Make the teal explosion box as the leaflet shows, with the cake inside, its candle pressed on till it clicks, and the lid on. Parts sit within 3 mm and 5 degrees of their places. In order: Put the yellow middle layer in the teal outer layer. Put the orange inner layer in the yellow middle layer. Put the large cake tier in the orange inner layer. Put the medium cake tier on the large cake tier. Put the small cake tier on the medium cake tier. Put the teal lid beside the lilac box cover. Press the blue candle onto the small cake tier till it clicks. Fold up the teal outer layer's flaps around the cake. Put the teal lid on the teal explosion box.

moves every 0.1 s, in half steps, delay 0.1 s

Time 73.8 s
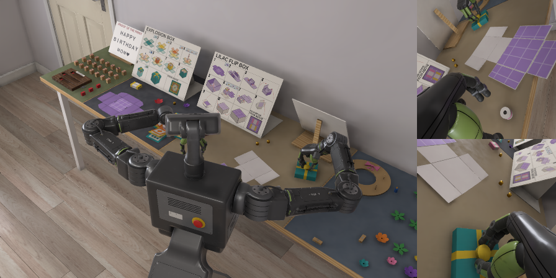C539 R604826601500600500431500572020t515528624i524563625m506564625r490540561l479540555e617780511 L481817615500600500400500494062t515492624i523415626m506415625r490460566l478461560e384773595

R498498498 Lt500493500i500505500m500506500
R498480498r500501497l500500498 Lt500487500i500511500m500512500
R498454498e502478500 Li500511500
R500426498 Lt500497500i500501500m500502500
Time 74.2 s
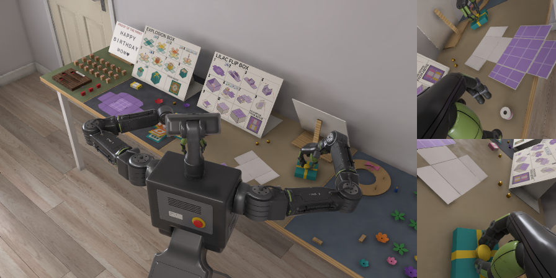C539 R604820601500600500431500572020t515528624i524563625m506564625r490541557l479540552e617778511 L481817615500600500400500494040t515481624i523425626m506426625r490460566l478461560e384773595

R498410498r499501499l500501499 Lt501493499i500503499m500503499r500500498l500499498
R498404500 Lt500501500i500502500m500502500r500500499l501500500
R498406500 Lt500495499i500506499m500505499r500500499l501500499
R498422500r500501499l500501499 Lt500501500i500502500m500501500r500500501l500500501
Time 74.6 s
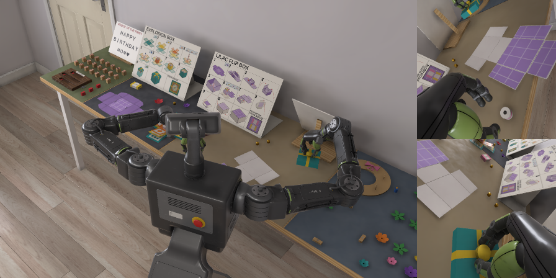C539 R604800601501600500431500572020t515528624i524563625m506564625r490542557l478541552e617771513 L481817615500600500400500494035t515478624i523428625m506428625r490460565l479461559e384773595

R498444500 Lt500496500i500501500m500502500
R500470498 Lt500501501m500499501l500500501
Li500499500
hold
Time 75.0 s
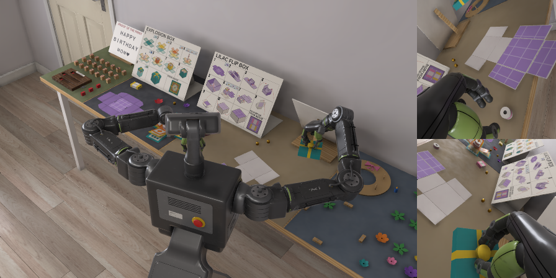C539 R604795601501600500431501572020t515528624i524563625m506564625r490542556l478542551e617769515 L481817615500600500400500494036t515479625i523427625m506428626r490460566l479461560e384773595

Lt500501500
L500500498
L503518494500502500500
L508540491
L510552491
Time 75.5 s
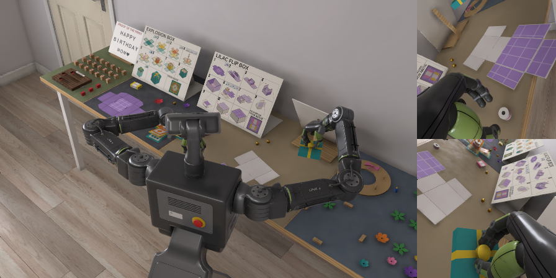C539 R604795601501600500431501572020t515528624i524563625m506564625r490542556l478542551e617769515 L482823613500600500400500495037t515479624i524427625m506428626r490460566l479461560e385774596

L510552491
L505544495500500500500
L503532496
L500516498
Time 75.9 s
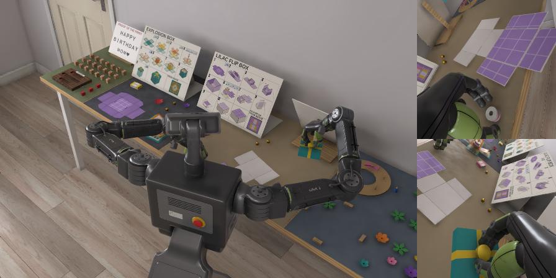C539 R604795601501600500431501572020t515528624i524563625m506564625r490542556l478542551e617769515 L483832612500600500400500495037t515479624i524427625m506428626r490460566l479461560e386778596

hold
hold
hold
Lt500488500i500511500m500513499
hold
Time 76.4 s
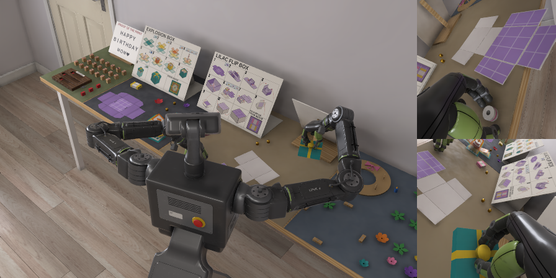C539 R604795601501600500431501572020t515528624i524563625m506564625r490542556l478542551e617769515 L483833613500600500400500495026t515474625i524432625m506434626r490460566l479461560e386778596

Lt500489500i500512500m500506500
Lt500496500i500505500m500503500
Lt500497498i500501499m500502499
Lt501492497i499503498m500505498r500500498l500500498
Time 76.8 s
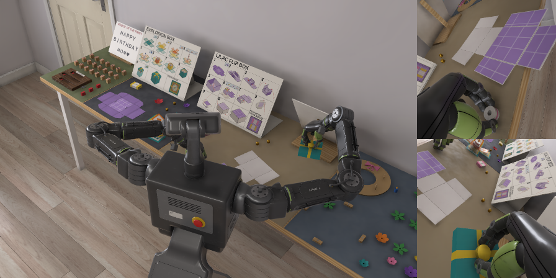C539 R604795601501600500431501572020t515528624i524563625m506564625r490542556l478542551e617769515 L483832613500600500400500495017t515470625i524437625m506438625r490460566l479461560e386778596

Lt502489496i499504498r500500497l501500497
hold
Lt501491498i499505499m500504499r500500497l501499497
Lr500500497
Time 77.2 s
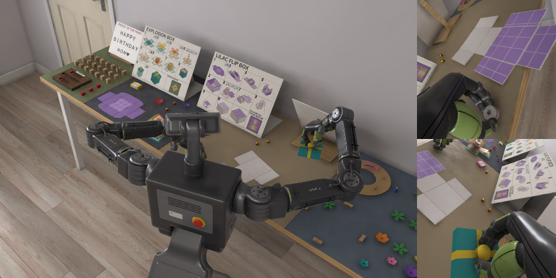C539 R604795601501600500431501572020t515528624i524563625m506564625r490542556l478542551e617769515 L483833613500600500400500495016t515468624i524436625m506439625r490460563l479461556e386778596

Lt501491498l500500498
Li499506498m500505498r500500497l500500498
Lt501490497l500500498
R485500504 L498484500r500499497l500499498
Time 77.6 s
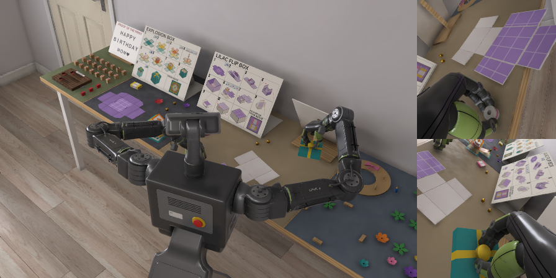C539 R604795601501600500431501572020t515528624i524563625m506564625r490542556l478542551e617769515 L483833613500600500400500495016t515469624i524437625m506439625r490460559l479460554e386778596

R461504514e496498510 L498462498t501489497l500499498
R433510523500498500500t501520494i498490497r500501500e495498517 L495438503r500499498e500490500
R412516530e491502529 L490420514r500499498e494472499
R401516534500498500500e490508539 L474424534498498500500t501488497m500505498l500499499
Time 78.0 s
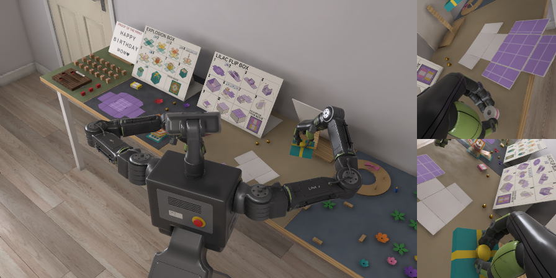C539 R588798607501600499430501572020t515528624i524563625m506564625r490543556l478542551e616769519 L482818615500600500400500495016t515469624i524437625m506439625r490459557l478459552e385774596

R395514537e484504548 L457438562500496500500r499499499
R395512537502498502500e481502552 L446460580500496500500t501488496i499507498r499498499
R395510537502496502500e476500557 L443472590500496500500
R396508538e472498560 L441482590500496500500t501487496m500506497
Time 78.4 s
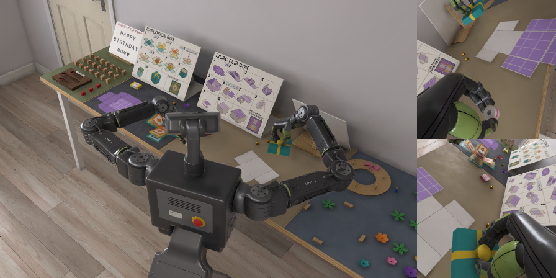C539 R565801616500600499429500570020t515528624i524563625m506564625r490543556l478542551e611769530 L470810633500600500400500491015t515468624i524437625m506439625r490457556l478458551e383771594

R396504538502498500500e465496565 L441488590500496500500
R397504536500498500500e459496564 L440496592500496500500
R397504536500496500500e452494567 L441498590502496500500
R396506538e449494563 L441498590502496500500
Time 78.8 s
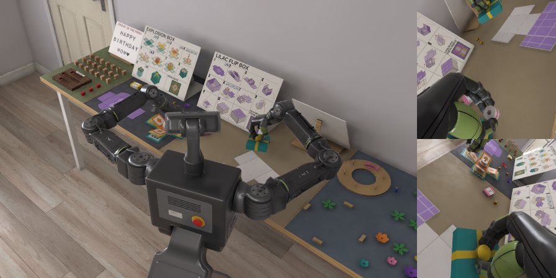C539 R545802623500600499427501569020t515528624i524563625m506564625r490543556l478542551e602768545 L459810651500600499401500489015t515468624i524437625m507439625r490457556l478458551e385771596

R399510536502498500500 L443498590502496500500
R401518534502498500500 L445500590502496502500
R403524535502498500500 L445500588502494502500
R405534533 L451504577
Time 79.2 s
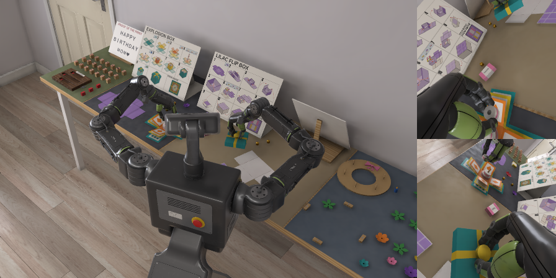C539 R523807632500600499426501568020t515528624i524563625m506564625r490543556l478542551e589769558 L446811672500600499401500485015t515468624i524437625m507439625r490457556l478458551e394772603

R408538531502498500500e429510549 L462504559502496500500
R420536527 L478502535
R440526520502498500500 L492498513
R464516510
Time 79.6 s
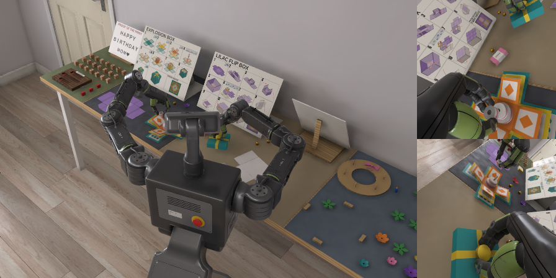C539 R505815638501600499425501567020t515528624i524563625m506564625r490543556l478542551e575771567 L440812681500600500401500484015t515468624i524437625m507439625r490457556l478458551e402771608

R486504502
hold
hold
hold
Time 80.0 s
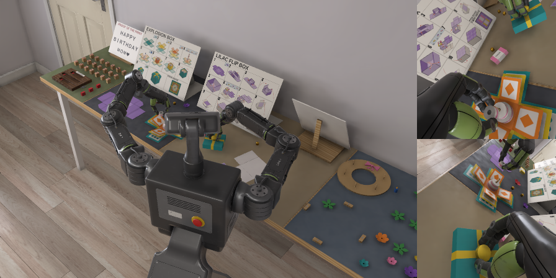C539 R503816639500600500425500567020t515528624i524563625m506564625r490543556l478542551e574772568 L440812681500600500401500484015t515468624i524437625m507439625r490457556l478458551e402771608

hold
hold
R503496496 L503496496
L503496494
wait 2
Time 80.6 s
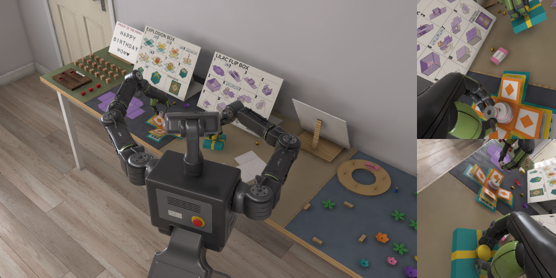C539 R503816639500600500425500567020t515528624i524563625m506564625r490543556l478542551e574772568 L441811681500600500401500484015t515468624i524437625m507439625r490457556l478458551e401771607

hold
L512510502
L521520508
R502498498 L525524508
L523522506
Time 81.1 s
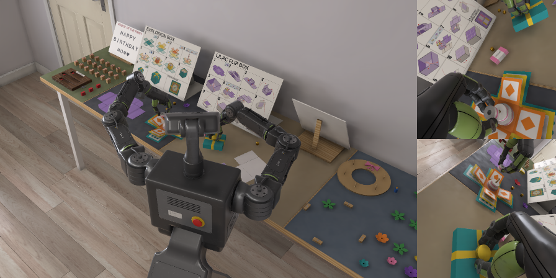C539 R503816639500600500425500567020t515528624i524563625m506564625r490543556l478542551e574772568 L443815682500600500401500484015t515468624i524437625m507439625r490457556l478458551e404772609

L515516505500500500500
R501498496 L508512503
L506510503
L504508503
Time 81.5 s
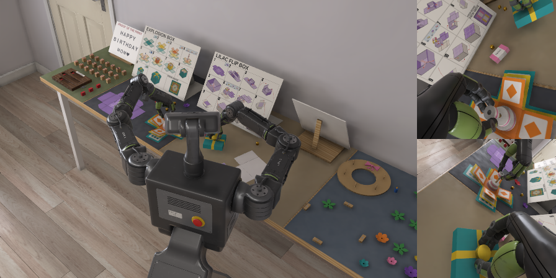C539 R503816639500600500425500567020t515528624i524563625m506564625r490543556l478542551e574772568 L446819684500600500401500484015t515468624i524437625m507439625r490457556l478458551e408774610

L502506500
L503506496
hold
hold
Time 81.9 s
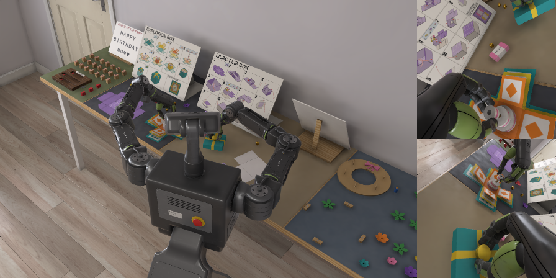C539 R503816639500600500425500567020t515528624i524563625m506564625r490543556l478542551e574772568 L447821684500600500401500484015t515468624i524437625m507439625r490457556l478458551e408775610

L500496498
hold
hold
L501506496
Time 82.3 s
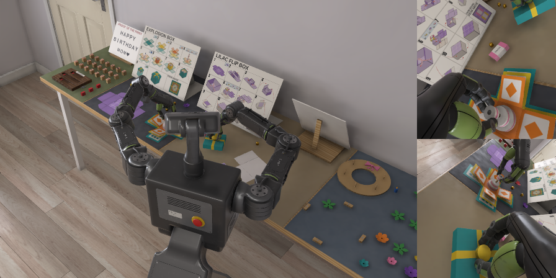C539 R503816639500600500425500567020t515528624i524563625m506564625r490543556l478542551e574772568 L446821684500600500401500484015t515468624i524437625m507439625r490457556l478458551e408775611

Rt500520494m501490496 L501516496
L501518496
L502514498
hold
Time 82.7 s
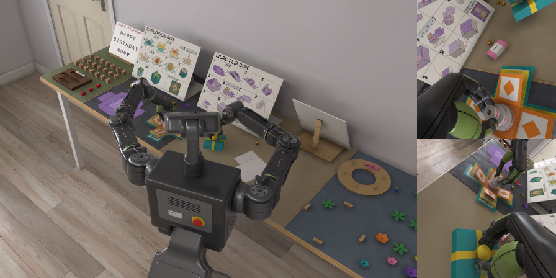C539 R503816639500600500425500567021t514528624i524563625m507564625r490543556l478542551e574772568 L446825684500600500401500484015t515468624i524437625m507439625r490457556l478458551e409777610

L501500496
Lt501488497m499505499
hold
R500500498t502521493 Lt501491498i499506499m500504499
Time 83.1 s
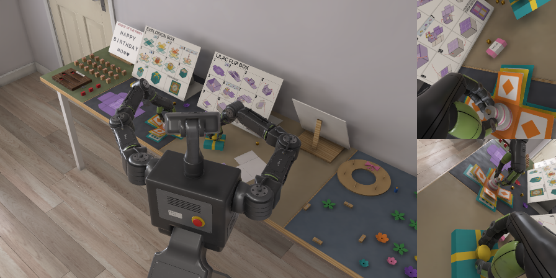C539 R503816639500600500425500567021t514528624i524563625m507564625r490543556l478542551e574772568 L446825684500600500401500484015t515468624i524437625m506439625r490457556l478458551e409777610

R500516498 Lt500497499i500502499m500501499
R501534496 Lt500501500i500499500m501499500
R503542496 Lt500503500i500497500m500497500
R502540498 Lt500505500i500495500m500495500
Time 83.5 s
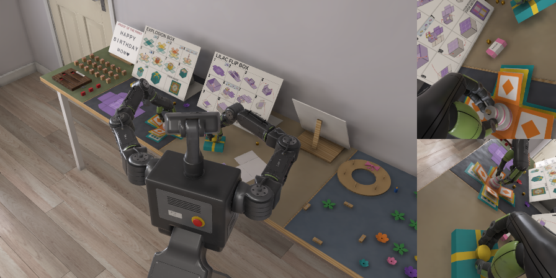C539 R503822639500600500425500567021t514528624i524563625m507564625r490543556l478542551e574776567 L446825684500600500401500484019t515470624i524435625m507438625r490457556l478458551e409777610

R500530498 Lt500510500i500489500m500488500r500502504l501502502
R501520496 L503492496t500508500i500493500m500490500r500501504l500501503
R500508498t503521493 L503472496r500502507l501502506
L501448496r500500504
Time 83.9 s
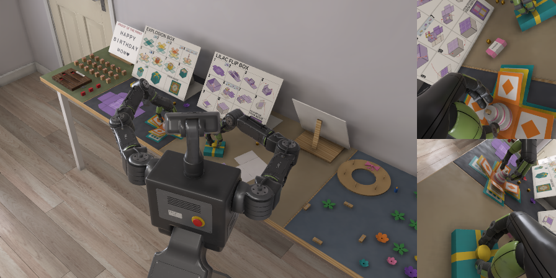C539 R503826639500600500425500567021t514528624i524563625m507564625r490543556l478542551e574778567 L447824684500600500401500484037t515479624i524427625m506427625r490458559l478460553e409776611

L500428498r500500504l500500502e502460502
R503506496 L500416498r500500502l500500502
L500424498r500500502
L503446496
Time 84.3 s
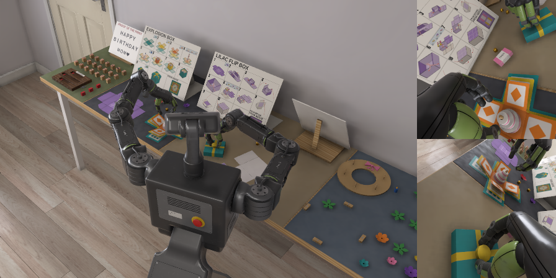C539 R503826639500600500425500567021t514528624i524563625m507564625r490543556l478542551e574778567 L446807684500600500401500484038t515480624i524427625m506426625r490459564l478461558e409768611

Rt504521494 L503470496r500500501l501500501
Lr500501501l501500501
hold
Lr500501501
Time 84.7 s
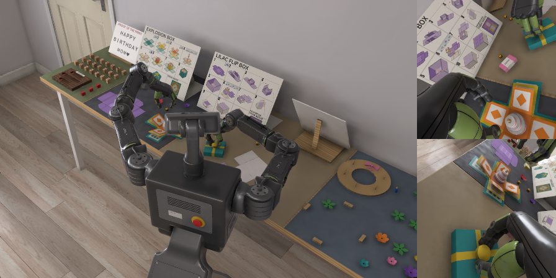C539 R503826639500600500425500567022t514527624i523564625m507564625r490543556l478542551e574778567 L447804684500600500401500484038t515480624i524427625m506426625r490460566l479461559e410766611

Rt503516496i498493498m499492497
Rt501505499i499498499m500497499
Rt500499500i500501500m500501500
Rt500497500i501503500m500503500
Rt500495500i500505500m500505500
Rt501492500i500509500m500510500r500498503l501498502
Rt501491500i500510500m500510500r500497504l501497504
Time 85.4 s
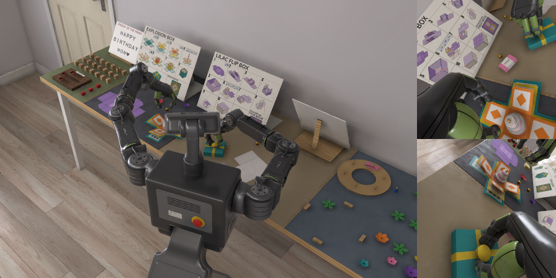C539 R503826639500600500425500567029t514525624i523568625m507569625r490543557l478542551e574778567 L447804684500600500401500484038t515480624i524427625m506426625r490460566l479461559e410766611

Rt501491501i500509501m499509500r500498506l500499504
Rt501493501i500507501l500499503
hold
Rt500502500i500501500r500500504l501499504
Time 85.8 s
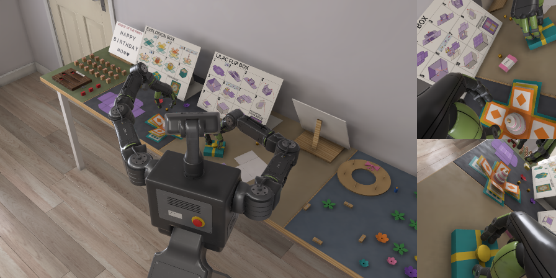C539 R503826639500600500425500567044t515518624i523575625m506578625r490540562l478539556e574778567 L447804684500600500401500484038t515480624i524427625m506426625r490460566l479461559e410766611

Rt501512499i500495500m500495500r500500502l501500502
R502502498t501520496i499490498m500491498r500501499l500501499
R502480498t502523495i499489498m500489498r500500497l501500497
R503450496t501514496r500500497l501500498e499470504
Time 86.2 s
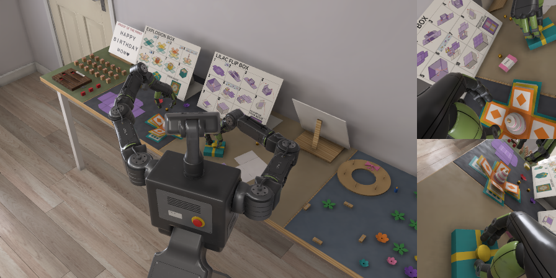C539 R503824639500600500425500567022t516533622i523569624m506570624r490541562l479539556e574778567 L447804684500600500401500484038t515480624i524427625m506426625r490460566l479461559e410766611

R508420491500502500500t500504500i500496500m500497500r500500497l501501498e506454501
R517414481500504500500t499498501i500498500m500499500l500501498e519454493
R545446461500512500500t499497501i500499500m500500501r500500497l500500498e551466472
R573482439500520502500r500501498l500501498
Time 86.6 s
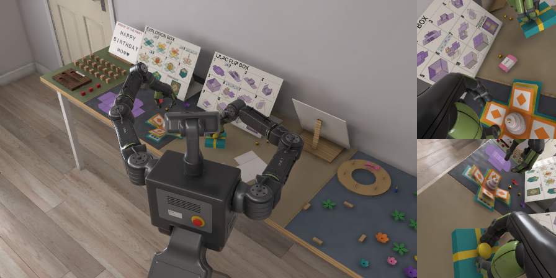C539 R510810633500600500430500571025t515530623i523568624m506570625r490541559l479540553e580769564 L446804684500600500401500484038t515480624i524427625m506426625r490460566l479461559e410766611

R589498428500524502500i500500501l500501500
R589502426500524500500t500499501r500501501l500500501
R587504427500524500500t500494501i500503501m500502500r500500502l500499502
R587502429500524500500t500494501r500499503l500499503
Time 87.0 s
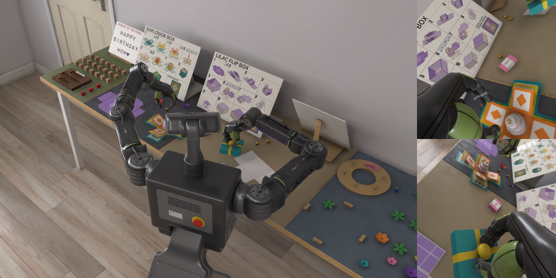C539 R530811617500600501445499583029t515526624i523570626m506571625r490542560l479540554e599769548 L447804684500600500401500484038t515480624i524427625m506426625r490460566l479461559e410766611

R588502431500524500500t500492500i501504500m500503500e565498413
R592502436500524502500t500495500r500500502e558494408
R597502443500524502500r500500502l500500502
R600500448500526500500i500501500
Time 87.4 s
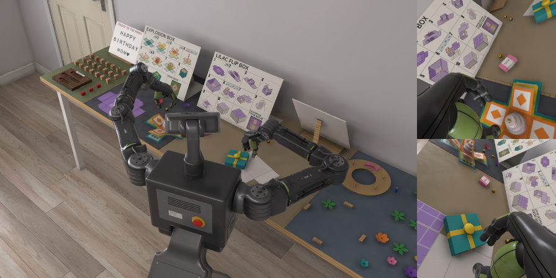C539 R550812604499600502461498592038t515521624i524573625m506573625r490541563l478540557e612768528 L447804684500600500401500484038t515480624i524427625m506426625r490460566l479461559e410766611

R603500454500526500500r499500502l500500502
R604500458500524500500r499500502
R604500460500524500500l500500501
R606500461500526498500r500500502e512498415
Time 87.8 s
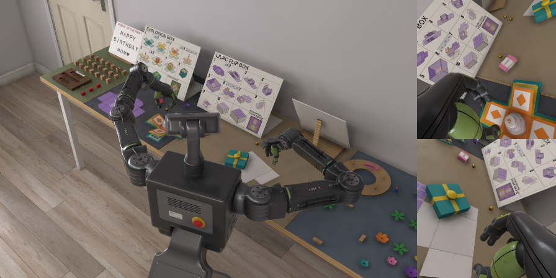C539 R573812596499600503480497598038t515520624i524573626m506573625r490541565l478540558e618770507 L447804684500600500401500484038t515480624i524427625m506426625r490460566l479461559e410766611

R606500461500526498500l501500501e505494420
R605498463500524500500r500499501
R604500462500524500500l501499501
R604500460500526500500
